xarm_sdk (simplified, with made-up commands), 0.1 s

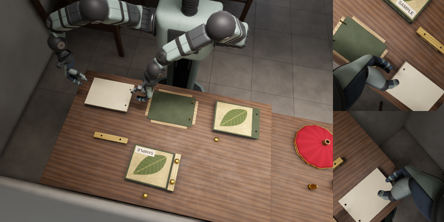R 352 -421 134, 15 74 -66, 15 -67 -72, 17, tips 12 18 105, 13 60 105, 5 36 63, -8 34 55. L 358 -171 117, 8 -82 -57, -14 -58 80, 29, tips 12 -18 104, 20 -60 105, 5 -60 105, -8 -34 56. Base. Camera 802 45 1020, -40 -6 -91, -21 98 2
right.set_servo_cartesian([352.0, -421.3, 134.4, -132.2, -12.5, -0.7])
right.set_gripper_position(183)
right.move_thumb(12.4, 18.2, 104.6)
right.move_index(12.6, 60.1, 105.1)
right.move_middle(5.4, 36.2, 62.7)
right.move_ring(-8.4, 33.6, 55.5)
left.set_servo_cartesian([358.0, -170.7, 117.0, 125.5, -9.2, -1.0])
left.set_gripper_position(305)
left.move_thumb(12.5, -18.4, 104.5)
left.move_index(19.7, -60.0, 105.2)
left.move_middle(5.2, -60.0, 105.2)
left.move_ring(-8.5, -33.6, 56.0)
base.move(0.0, 0.0, 0.0)

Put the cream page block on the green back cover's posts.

right.set_servo_cartesian([342.4, -423.7, 104.8, -128.8, -5.2, -0.2])
right.set_gripper_position(185)
right.move_thumb(12.2, 18.5, 104.5)
right.move_index(12.2, 60.9, 105.3)
right.move_middle(5.3, 36.2, 62.8)
right.move_ring(-8.6, 33.6, 56.0)
left.set_servo_cartesian([345.1, -190.3, 97.2, 125.6, -4.1, 0.0])
left.set_gripper_position(309)
left.move_thumb(12.8, -17.7, 104.7)
left.move_index(19.7, -60.1, 105.2)
left.move_middle(5.1, -60.0, 105.3)
left.move_ring(-8.5, -33.6, 56.3)
